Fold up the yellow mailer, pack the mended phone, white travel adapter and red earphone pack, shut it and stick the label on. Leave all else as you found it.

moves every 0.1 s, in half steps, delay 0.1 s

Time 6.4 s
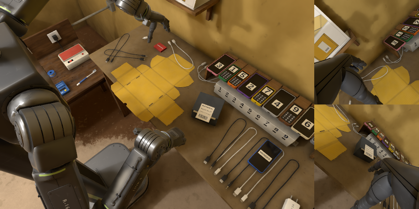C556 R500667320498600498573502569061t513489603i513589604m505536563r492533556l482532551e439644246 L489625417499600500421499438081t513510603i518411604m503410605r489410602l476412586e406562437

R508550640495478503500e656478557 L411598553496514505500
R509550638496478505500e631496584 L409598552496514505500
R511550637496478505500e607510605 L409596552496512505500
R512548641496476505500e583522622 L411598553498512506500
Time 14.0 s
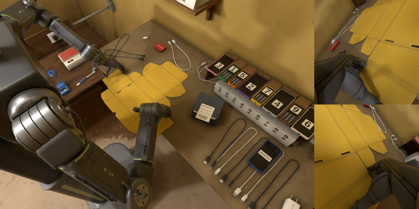C556 R487697361494599489549512586055t513495604i513587604m505536563r492534555l482533550e468649271 L422698435489599499406489468081t513510603i518414605m504413606r489410602l476412586e350605452

R555444565493504505500t500511487e557490582 L519468469530532499500i500498500m499497500
R575454589491506508500t500510491i500497501e581474609 L525482451532532496500i500495499
R583458601488506508500t500508502i500486503m500500498r500500499l501500499e594452621 L530492439534532494500i500495499
R587458604488506508500t499494506i500499500m500500499r500500501l501500500e598434623 L532500430533532491500
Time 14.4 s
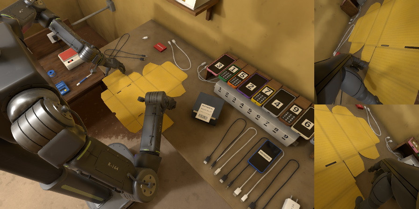C556 R494690368492599487551516585042t513508594i513587604m505536563r492534555l482533550e475648280 L424694431490598514402493481081t513511603i518413605m503411606r489410602l476412586e353605453

R589458603489506507500t500499498i500499499r500500501e589422627 L533502426535532490500
R589456603489506507500t500497495i500497493m500500501l500500501e578412628 L534502425533532489500
R589456603489508507500t500501494i500488487e557414634 L536502423533532489500
R591456603491508505500t500501496i500489487e532422642 L536502423533532489500
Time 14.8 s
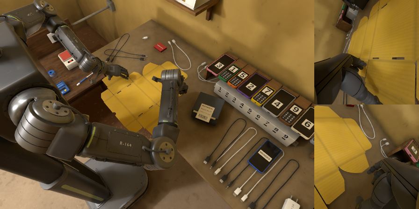C556 R507684385486597480552524582038t513508595i513579604m505536562r492534556l482533550e489637299 L430694421498594534400499497081t513511603i518411604m503411606r489410602l476412586e361611452

R587458599491508505500t500504499i500495498r500500499 L536502423533532489500e553560471
R562468573t500514496i501490500m500500498r500500498l500500498 L534502425533532489500e537568466
Rt500503499i500499499m499500500r500500499l500500499 L534502425533532489500e522576458
R510490513498500499500t501507499i502490493m500500498r500500498l500500499 L534500425533532489500e517578454
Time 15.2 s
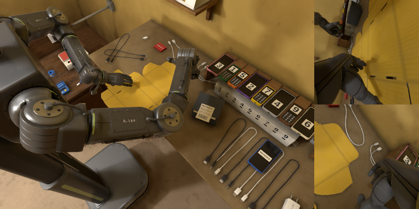C556 R521678400482595475554531578027t513512592i513567596m505536562r492534555l482533550e493626321 L436694410511586549401504515081t513511603i518411604m503411606r489410602l476412586e370620448

R502496501t500494500i500505497m500500501r500500501l500500501 L537500424533532489500e513576451
L537500424533532489500e510574448
L538502430532532490500e505568447
L527512449523522491500e498554456
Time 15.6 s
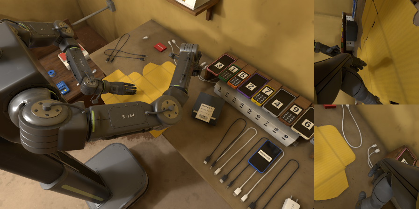C556 R523677402482595475555531578026t513513591i513566591m505536562r492534555l482533550e492624324 L442694399525576561406505533081t513511603i518411604m503411606r489410602l476412586e373632440

L514522470e489540467
Rt500499500 L503530487504506495500
L498534496501502496500
L497528497506502487500e478524479
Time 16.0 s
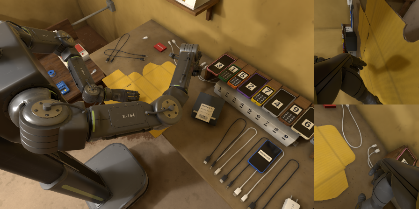C556 R523677402482595475555531578030t513510591i513569591m505536562r492534556l482533550e492624324 L446697393534568565410505542081t513511603i518411604m503411606r489410602l476412586e372641433

R496500499 L494520498512500476500e466534472
R476512504 L493514496517502470500e457540464
R458526507 L491510495520502470500e458538463
R458544509 L494506498516502477500t504499501e470526470
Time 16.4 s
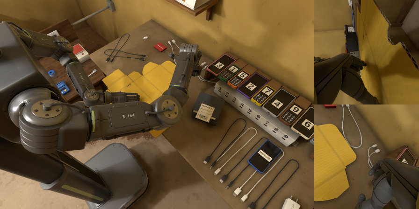C556 R521678402482595475555531578030t513510591i513569591m505536562r492534556l482533550e492626324 L446700393541560569411512543081t509511603i518411604m503411606r489410602l476412586e366646429

R471558510 Lt505499501
R481564505 Lt506499501
R483558496 Lt507499501
R474544484 Lt507499501
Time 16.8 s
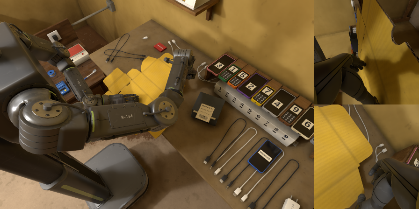C556 R517686404482595474555531578030t513510591i513569591m505536562r492534556l482533550e489628325 L446700392546552572412516545081t509511603i517411604m503411606r489410602l476412586e364648426

R468528476 Lt507499501
R465508470 L499502502496500505500t508499501
R466494472 L502502501493498512500
R475490479 L503502503489498519500t509499501
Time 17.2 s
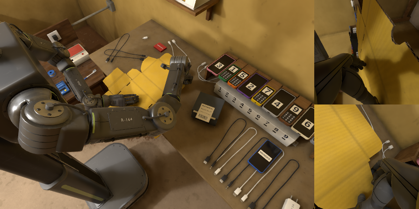C556 R512691400482595475555531578030t513510591i513569591m505536562r492534556l482533550e488632320 L446700392545553572412515545081t510511603i517410604m503411606r489410602l476412586e364648427

L503504503488498524500t510499501i502501501
L503508505488498529500
Ri500497500 L505512504489498532500t510499501
Ri501496499 L503512503491498526500
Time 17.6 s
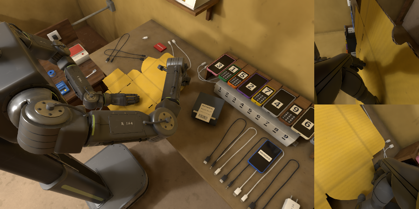C556 R510690398482595475555531578032t513510591i512572592m505537563r492534556l482533550e489633318 L446700392539561569410508543081t511511603i516410604m503411606r489410602l476412586e365647428

R498500499i501495499 L502512504493498518500
Lt511499501i507504502
Ri501494499 Li508504502
Lt511498501i509504502
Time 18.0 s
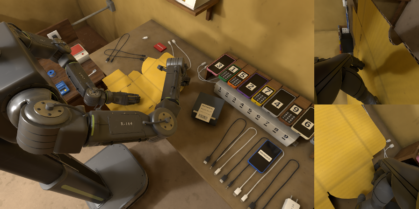C556 R510690398482595475555531578031t513510591i512571592m505536562r492534556l482533550e489633318 L446700392533567566410501544081t511511603i513409603m503411606r489410602l476412586e367645429

Ri501493499 Li509505502
R497494497 Li510505502
R487464487504488498500m500501501e516490474 L499514502t511498501
R475430477505478497500i501493499e538466451 L499516502i510506503
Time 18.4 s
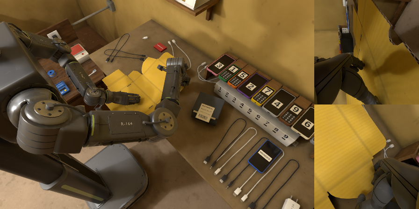C556 R509690398482595475555531578031t513510591i513570592m505536562r492534556l482533550e489633318 L446700393533568566410502543081t512511603i514409603m503411606r489410602l476412586e367645429

R460406461508474496500e555442434 Lt512497501i509506503
R446402449507476498500i501492498e560424428
R434408439504478501500e556416427 Li510506502
R429418433503474503500i502491497m500502502e548418428 L497516503t513496501
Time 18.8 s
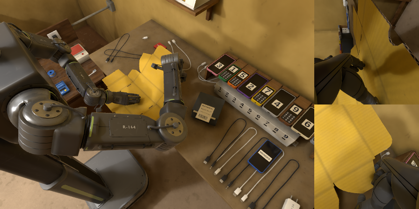C556 R503674392489597477545525586031t513510591i512572592m505536561r492534556l482533550e498623306 L447700392533567566410502543081t511512603i514410604m503411606r489410602l476412586e367645429

R426434430504468508500i502489497e536428426 Lt513495501i511506502
R428450430504460511500e523446428
R432466432504456514500i502490497m499502502 Li512507503
R436480433503452515500i501493498 Lt514494502
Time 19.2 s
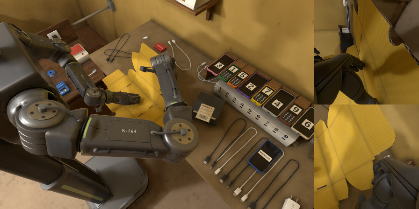C556 R493665382490597478530524592029t513510591i513566590m506537562r492534556l482533550e502614297 L446700392533567566410502543081t511512602i514410603m503411606r489410602l476412586e367645429

R440492437503452515500m499501502 Lt515494502
R442502438503452515500i500499500 Li513508503
R444512442503454515500i500501501m500499499 Lt515494502
R445522444501454517500i500502501 Lt514493502
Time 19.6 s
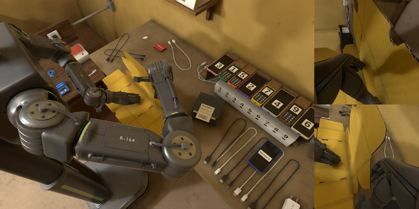C556 R482664371488597477501523597028t513510591i514562589m505538564r492534556l482533550e502612286 L447700393533567566410502543081t512512603i515410604m503411606r489410602l476412586e367646429

R448532446501454517500i499503502 Lt514493502i514508502
R452538452500454516500i499504502 Li514508502
R456544456500454516500i499504501 Lt514492502i514508502
R458550460498454514500i500504501 Li515508502
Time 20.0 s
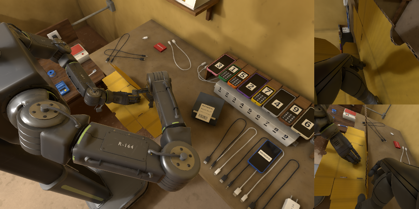C556 R475669364486596475478522595029t513510591i513566591m505537563r492534556l482533550e501613281 L447700393533567566410502543081t513512603i516411604m503411606r489410602l476412586e367646429

R460556461497456513500i500503500
R460558464497462513500 Lt513491502i515508502
R471544473498472509500
R482526485i499501501 Lt513490502i515508502
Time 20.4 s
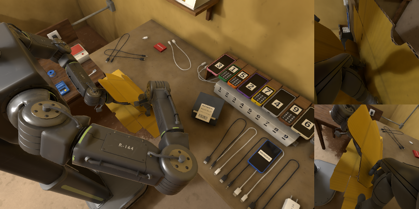C556 R469678357486594470454520586031t513510591i513569591m505537563r492534556l482533550e499617280 L447700393533567566410502543081t513512603i516411604m503411606r489410602l478412586e367646429

Li516508502
hold
Lt514490503i516509502l498499500
hold
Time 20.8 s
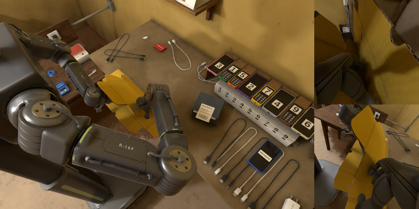C556 R468679357486594470451520585031t513510591i513570592m505537563r492534556l482533550e499617280 L447700393533567567409502542081t513512603i516410604m503411606r490410602l478412586e367646429

Lt514490503i517510503l497500500
Ri500499500 Ll497499500
hold
R502498501498502499500 Lt513490503l497498499
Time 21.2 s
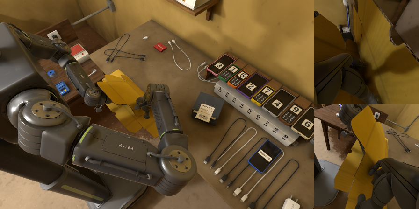C556 R468679357486594470451520585031t513510591i513569591m505537563r492534556l482533550e499617280 L447700393533567567410502542081t513511603i516410604m503411606r490410602l477413586e367646429

R511486509500508497500
R521470518500516494500
R532456530501528490500 Ll497498499
R537450536502536488500 Ll498498499
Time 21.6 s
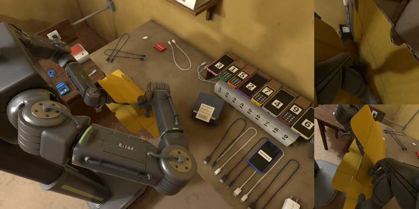C556 R469677358486595471456521587030t513510591i513568591m505537563r492534556l482533550e499617280 L447700393533567566409502542081t513511603i516410604m503411606r490410602l475412586e367646429

R540448539500544487500 Li516511502l501500500
R541450542502546486500e511476512 Lt513489502
R544454544500546484500
R548460548500546484500 Lt512489502
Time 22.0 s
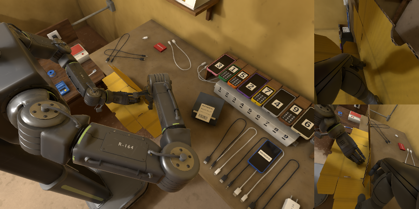C556 R476669364486596474478523595030t513510591i513569592m505537563r492534556l482533550e500614281 L447700393533567566409502542081t513512603i516411604m503411606r490410602l476412585e367646429

R552468554499546486500
R556478555499548486500
R561492551496548486500 Lt512488503
R566508545496546486500 Lt512487503
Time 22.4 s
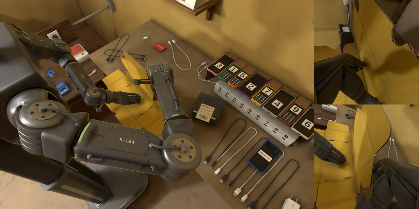C556 R484664372487596477504524597031t513510591i513569592m505537563r492534556l482533550e502612286 L447700393533567566409502542081t513512603i516411604m503411606r490410602l476412585e367645429

R577522533496546486500
R585534519496544486500m501499500
R594542500495540488500
R592542486495534491500 Lt512487503
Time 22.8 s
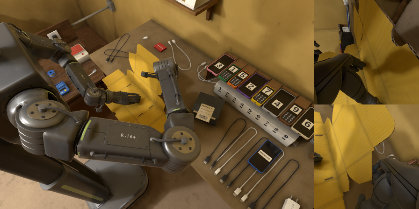C556 R496667377488597477530526592030t513510591i513569592m505537563r492534556l482533550e502613291 L447700393533567566409502542081t513512603i516411604m503411606r490410602l476412585e367646429

R571532484495522493500
R542520488
Lt512486503
R505504497
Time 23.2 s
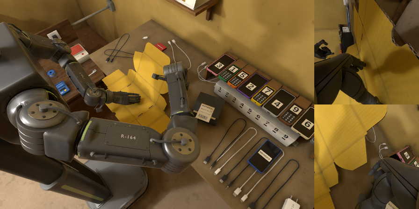C556 R506672375488596476541527587030t513510591i513569592m506536563r492534556l482533550e502614291 L447700393533567566409502542081t513511603i516411604m503411606r490410602l476412585e367646429

Lt511486503i516509501
Li516509501
Li516508501
hold
R499500502 Li517507501
R500500503 Lt511487503i517507501
Lt511488503i517507501
Li517506501
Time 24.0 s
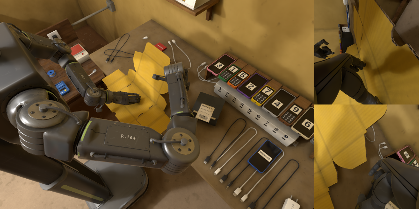C556 R507672375488596476542527587030t513510591i513569592m506536563r492534556l482533550e502614291 L447700393532567566409502542081t513511603i516411604m503411606r490410602l476412585e367646429

Lt511489503
Li517505500
Lt511490502
Li518505500
R487502487509498502500 L496514502500502506500t503490502i506507501m500505499r500506500l501504502
R466504463522494508500e491494433 L496502502499502502500t501487502i502512502m500511500r500511500l501509504
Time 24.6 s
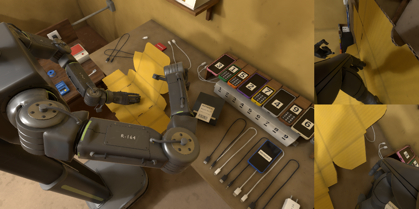C556 R507672375488596476542526587030t513510591i513569592m506536563r492534556l482533550e502614291 L447700393532567567409502542081t513511603i516411604m503411606r490410602l476412585e367646429

R445506441534492513500 L496490502t500483502m500511500r500512500l501508504
R429506425541488516500 L495476503498502499500i502512501m500512500r500512500
R422508422544490516500 L495472503493496499500t502489500i502513501m500512500r500512500l500507503
R417510425547492516500 L495474503483486504500t501491500i501512500m500512500r500512500l500509502e504490511
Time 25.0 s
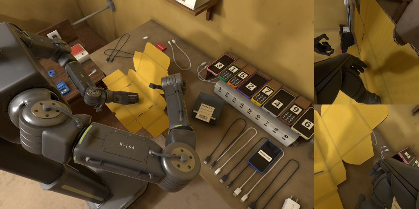C556 R501674369484598489537516591030t513510591i513569592m506536563r492534556l482533550e500613278 L447699393533568566410503543062t512496605i517420605m503423605r490423602l477420590e366645430

R412516437548500511500 L497482503474478509500t500488500i500512500m500512500r500512500l500510501
R407522449548508509500 L498488506467472514500t500496500i500511500m500505500r500505500l500512500
R400530461546514504500 L498490506464470515500t500497500i500505500m500504500r500504500l500504500
R387536470546516502500 L498490506463470516500t500497500i500505500m500502500l500505500
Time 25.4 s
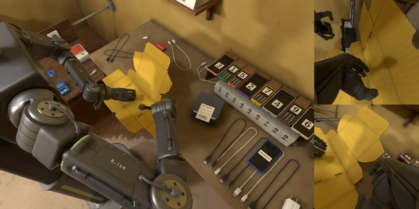C556 R488676359479597514536494593030t513510591i513569592m506536563r492534556l482533550e493612260 L446696393524576560406504534037t513485605i518434605m503437605r490437602l477432592e366644431

R375542481543516499500 L498490506464470515500t501487497i500506499m500504499
R367550490538516495500 L499488507464470515500t500499500i500502500m500501500l500501500
R365556496533518491500 L498488509464470515500t500501500l500501500
R365560499529518490500 L499488510464470515500i500499500
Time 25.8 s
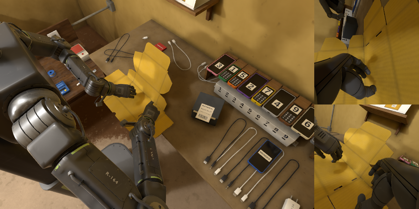C556 R470682357481591537543474586030t513510591i513569592m506536563r492534556l482533550e480623251 L445695394509588546402501517025t513478604i518440605m503440605r490439602l477437592e367643431

R367560500526518488500e306608473 L504494514464470515500
R365562502525518489500e273590482 L513500522464470512500
R387552502519514490500e285562492 L522508529464468509500
R423536498511510493500e346534497 L530512536464468506500
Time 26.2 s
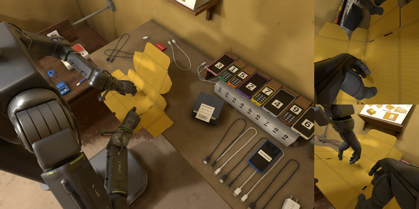C556 R447692358491583555550457575030t513510591i513569592m506536563r492534556l482533550e443643246 L446694396494596526400494500030t513482605i518440605m503439605r490439602l477437592e367642432

Re419512500 L531518534466470503500
L530524530472476503500
R496504499 L522530521480482502500
R498502499 L511534512
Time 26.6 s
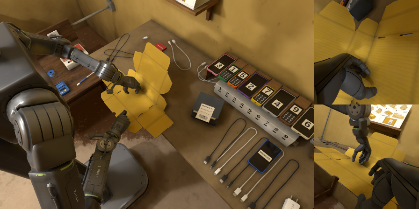C556 R440695358494582557551453572030t513510591i513569592m506536563r492534556l482533550e433645246 L450696400489599509401490487030t513482605i518439605m503439605r490439602l477437592e368642433

L503530505
Li500498501
L494524501i500496502
Li500495502m500497501
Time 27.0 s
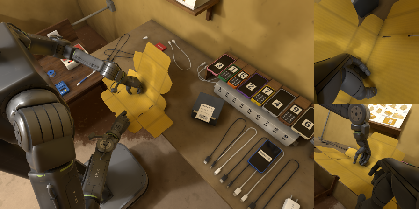C556 R440696358494582557551453572030t513510591i513569592m506536563r492534556l482533550e433645246 L452699401490599504402491483027t513482605i518443604m503442604r490439602l477437592e368643432

Li500494503m500496501
Li500492503
Li500491503m500495502
R500508506 Li501490503
R500520513 L493526502i501489503m500495502
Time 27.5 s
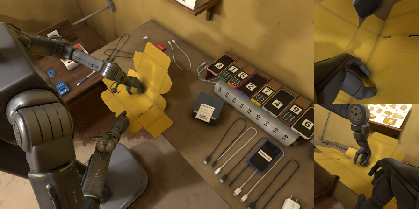C556 R440696358494582557551453572030t513510591i513569592m506536563r492534556l482533550e433645246 L453699401491600504402492483027t513482605i517444604m503441604r490439602l477437592e368643432

R500534521 Li501488503
R501542524 Li501487503
R504538527 Li501486503
R509528526 Li501485503
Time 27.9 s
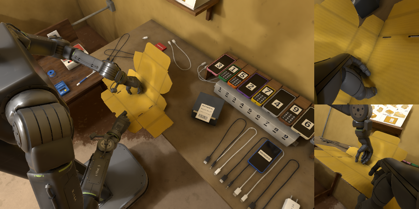C556 R440700360494582557551453572030t513510591i513569592m506536563r492534556l482533550e429647249 L453699401491600504402492483028t513482605i517444604m503440605r490439602l477437592e368643432

R515516526 Li501484503m500495502
R519508524 Li501483502
R520494522498500499500
R517474517497502497500 Li502482501
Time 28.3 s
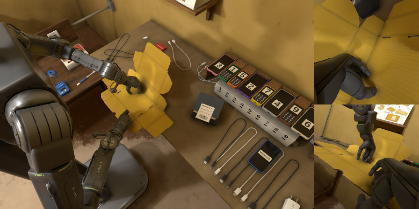C556 R442703364494582557551453572030t513510591i513569592m506536563r492534556l482533550e431651254 L452698401491600504402492483028t513482605i517444605m503439606r490439602l477437592e368643432

R517458514494502498500 Li502481501m500496501
R517448514493504496500 Li502480501
R520446517493504496500e573492506 Lm500497501
R526448522491504495500t500502499e567496514 L496528502i502479501
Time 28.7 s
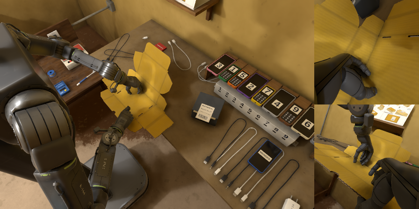C556 R444698366497583556551453572032t513508591i513569592m506536563r492534556l482533550e438650254 L452699401491600504402492483029t513482605i518443605m504438605r490439602l477437592e368643432

R532452527491504495500e563500521
R537460531491504495500t499503499 Li502479501
R543466536491504495500t499503499 Li502478501m500499501
R546476539491504495500t499503499 Lm500499502
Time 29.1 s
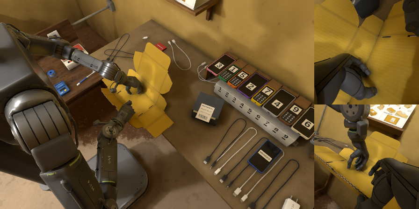C556 R448690369501586552552455573031t514509591i513569592m506536563r492534556l482533550e449650257 L452699401491600504402492483030t513482605i518442604m504438605r490439602l477437592e368643432

R549484541493502496500 Li502477501m500500502
R551494542494502498500t498503499
R548502540496502499500
R543508536 Lm500501502
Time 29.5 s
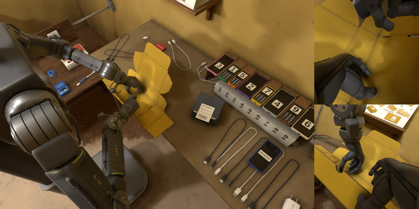C556 R454688374503587549552457574030t514510591i513569592m506536563r492534556l482533550e454651262 L452699401491600504402492483030t513482605i518442604m504437605r490439602l477437592e368643432

R538512532
R535516530 Li501476501m499501502
R531516526t498502499 Lm499502502
hold
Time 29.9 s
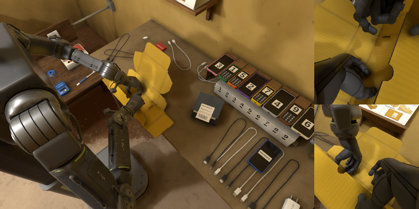C556 R459689379504588548552458574029t513511591i513569592m506536563r492534556l482533550e457653267 L452699401491600504402492483030t513482605i518442604m504438605r490439602l477437592e368643432

Rt498501499
L497528503499500507500m500502501
Li502477500
hold
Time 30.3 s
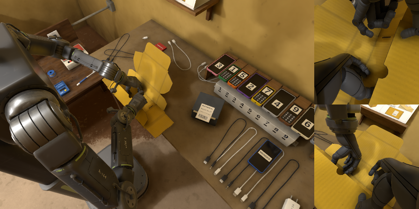C556 R461690380504588547552458574028t513512590i513569592m506536563r492534556l482533550e458653268 L452698401492600504402492483030t513482605i517440605m503439606r490439602l477437592e368643432

R502500501t499500500 Li503477500
R492492494t499499500
R482488485e497492482 Lm500502500
R475486477e494492476
